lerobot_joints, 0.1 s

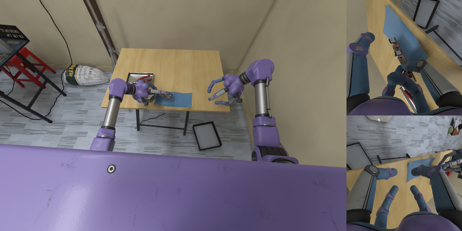R joints 22 14 84 98 -131 11, 594 -208 135, -1 59 -81, 71 58 41, 60, tips 0 -39 179, 40 0 179, 0 40 179, -40 0 179. L joints 9 8 89 72 -85 11, 637 157 72, 41 -60 -69, -86 -1 -51, 0, tips 0 3 174, 110 0 179, -1 -16 181, 26 0 113. Camera 85 4 791, 48 3 -88, 7 -100 0
{"right_j1.pos": 21.8, "right_j2.pos": 13.7, "right_j3.pos": 83.9, "right_j4.pos": 98.1, "right_j5.pos": -131.1, "right_j6.pos": 11.0, "right_grip.pos": 31, "right_thumb_x.pos": 0.0, "right_thumb_y.pos": -39.5, "right_thumb_z.pos": 178.6, "right_index_x.pos": 39.8, "right_index_y.pos": 0.1, "right_index_z.pos": 178.8, "right_middle_x.pos": 0.2, "right_middle_y.pos": 39.9, "right_middle_z.pos": 179.3, "right_ring_x.pos": -39.8, "right_ring_y.pos": 0.3, "right_ring_z.pos": 178.9, "left_j1.pos": 8.8, "left_j2.pos": 8.1, "left_j3.pos": 88.6, "left_j4.pos": 71.9, "left_j5.pos": -85.0, "left_j6.pos": 10.7, "left_grip.pos": 0, "left_thumb_x.pos": 0.0, "left_thumb_y.pos": 2.7, "left_thumb_z.pos": 174.0, "left_index_x.pos": 109.7, "left_index_y.pos": 0.0, "left_index_z.pos": 179.0, "left_middle_x.pos": -0.9, "left_middle_y.pos": -15.6, "left_middle_z.pos": 180.9, "left_ring_x.pos": 26.3, "left_ring_y.pos": -0.1, "left_ring_z.pos": 112.8}

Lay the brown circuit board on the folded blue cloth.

{"right_j1.pos": 21.8, "right_j2.pos": 13.7, "right_j3.pos": 84.0, "right_j4.pos": 98.1, "right_j5.pos": -131.1, "right_j6.pos": 11.0, "right_grip.pos": 31, "right_thumb_x.pos": 0.0, "right_thumb_y.pos": -39.5, "right_thumb_z.pos": 178.7, "right_index_x.pos": 39.4, "right_index_y.pos": -0.2, "right_index_z.pos": 179.0, "right_middle_x.pos": 0.3, "right_middle_y.pos": 40.0, "right_middle_z.pos": 179.3, "right_ring_x.pos": -39.6, "right_ring_y.pos": 0.3, "right_ring_z.pos": 178.8, "left_j1.pos": 5.8, "left_j2.pos": 2.9, "left_j3.pos": 91.7, "left_j4.pos": 64.2, "left_j5.pos": -80.2, "left_j6.pos": 13.1, "left_grip.pos": 0, "left_thumb_x.pos": 0.0, "left_thumb_y.pos": -6.3, "left_thumb_z.pos": 167.8, "left_index_x.pos": 109.5, "left_index_y.pos": 0.0, "left_index_z.pos": 178.5, "left_middle_x.pos": -0.5, "left_middle_y.pos": -1.9, "left_middle_z.pos": 173.8, "left_ring_x.pos": 26.2, "left_ring_y.pos": 0.0, "left_ring_z.pos": 113.1}
